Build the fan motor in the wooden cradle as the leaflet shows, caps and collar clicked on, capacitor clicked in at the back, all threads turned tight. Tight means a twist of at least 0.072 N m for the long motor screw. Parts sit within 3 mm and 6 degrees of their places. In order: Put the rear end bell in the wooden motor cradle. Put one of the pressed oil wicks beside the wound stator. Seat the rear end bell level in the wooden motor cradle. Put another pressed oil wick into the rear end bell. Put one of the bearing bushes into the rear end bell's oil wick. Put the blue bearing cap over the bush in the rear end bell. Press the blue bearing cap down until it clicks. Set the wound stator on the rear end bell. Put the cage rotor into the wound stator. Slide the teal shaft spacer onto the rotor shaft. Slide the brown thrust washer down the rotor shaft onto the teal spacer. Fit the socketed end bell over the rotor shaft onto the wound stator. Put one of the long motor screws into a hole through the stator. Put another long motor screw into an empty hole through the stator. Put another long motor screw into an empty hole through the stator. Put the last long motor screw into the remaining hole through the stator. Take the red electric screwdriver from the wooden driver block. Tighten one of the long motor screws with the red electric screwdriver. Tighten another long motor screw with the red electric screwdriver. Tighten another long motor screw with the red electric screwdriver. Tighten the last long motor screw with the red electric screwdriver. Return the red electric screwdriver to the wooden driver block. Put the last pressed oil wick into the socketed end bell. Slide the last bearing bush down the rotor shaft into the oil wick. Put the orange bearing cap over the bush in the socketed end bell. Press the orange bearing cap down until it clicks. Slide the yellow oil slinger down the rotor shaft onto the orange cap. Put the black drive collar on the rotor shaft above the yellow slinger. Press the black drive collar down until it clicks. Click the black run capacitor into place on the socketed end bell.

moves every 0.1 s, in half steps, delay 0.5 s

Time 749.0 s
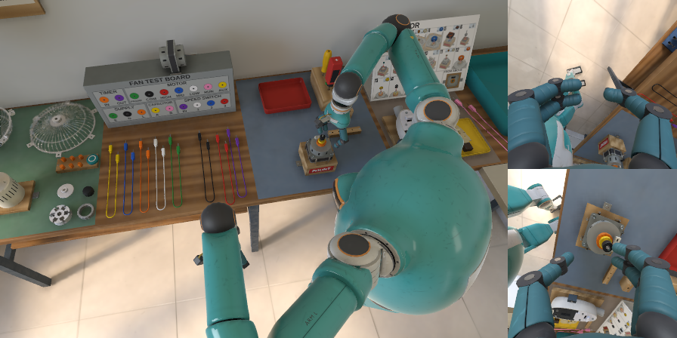C559 R560720416499600503445497583055t500464645i512536647m488536648e606664472 L480717313500600500436500577028t500523629i512478630m488478630e499652241

R520550586500428500500t500506499i500495499m500495499
R522550585500428500500t500496502i500501501m500501501
R522548585503428501500t500498501m500501501
R523550582503428501500i500500501m500500501
R521550576502432499500i500499500m500501500
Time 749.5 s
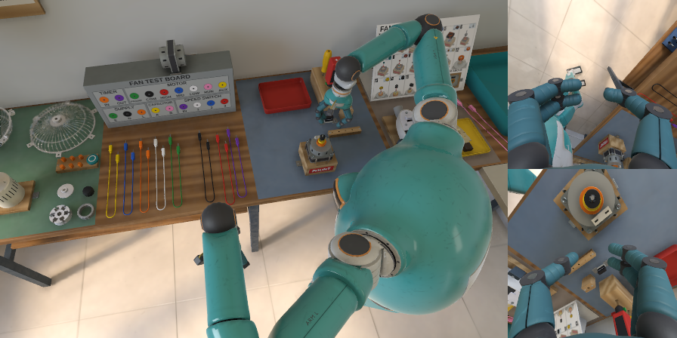C559 R565728438499600500408499539039t500473644i512529646m488529646e629665473 L480716313500600501436500577028t500523629i512478630m488478630e499652241

R516546556502452499500t500504499i500497499m500497499
R509536534501474502500t500501500i500499500m500499500
R504520514500490500500
Rt500498501
R500502500
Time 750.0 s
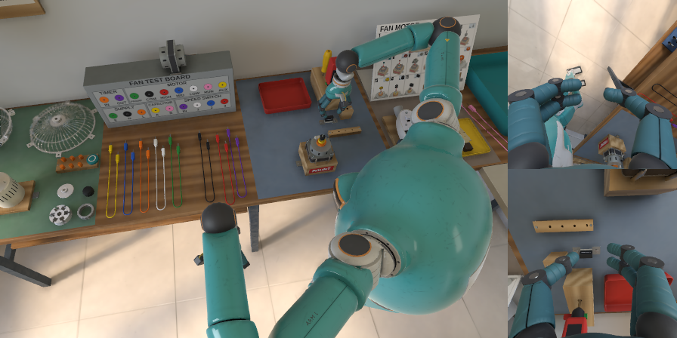C559 R572742460500600500403500476041t500471645i512529647m488529647e643665471 L480716313500600501436500577028t500523629i512478630m488478630e499652241

hold
R500502500
R500514500501498502500
R500528500t500501500i500499500
R500542500t500505499i500497500m500497500
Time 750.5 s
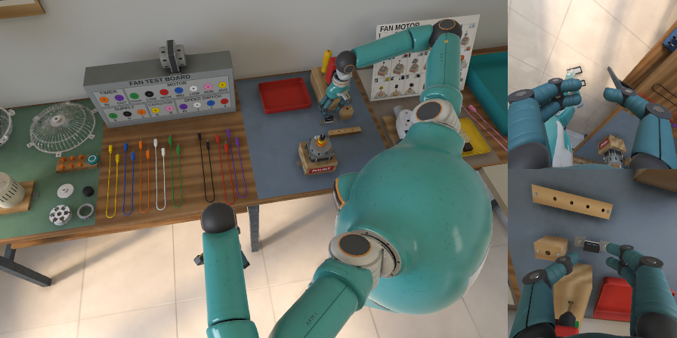C559 R574748467500600500409500459039t500471646i512528647m488528646e644667470 L480717313500600500436500577028t500523629i512478630m488478630e499652241

R500548500t500502500i500498500m500498500e487514506
R500540500t500504499i500497499m500497499e489510505
R500524500t500499500i500499500m500499500e497510502
R500512500e498506501
Ri500501500
hold
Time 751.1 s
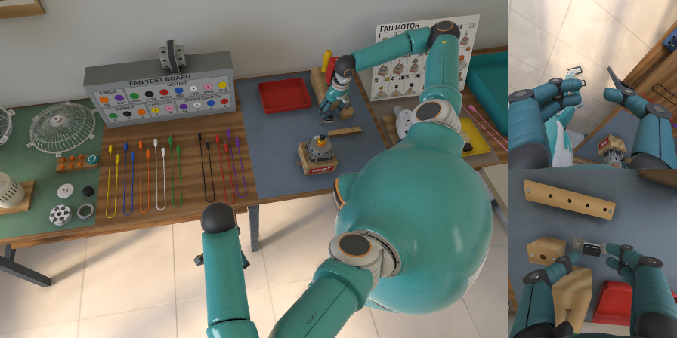C559 R574754467499600500409500458038t500472646i512527647m488527646e644669471 L480717313500600500436500577028t500523629i512478630m488478630e499652241

Rt500504500i500496500m500496500
hold
Rt500505500m500495500
Rt500501500i500501500m500501500
Rt500503499i500499499m500498499
